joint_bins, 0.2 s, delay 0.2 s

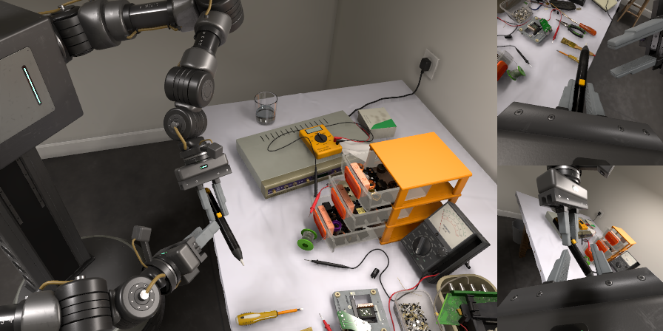R joints 70 20 -74 72 -34 34 -171, 615 55 983, -4 98 -21, 69 18 70, 40. L joints 104 33 -116 117 -40 -30 -45, 593 125 952, 59 -34 -73, -50 -87 0, 21. Torso joints 700. Camera 960 -313 1649, -39 60 -70, 84 54 -1

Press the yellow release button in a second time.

133 129 92 124 185 141 130 93 129 128 128 128 128 129 128 0 127
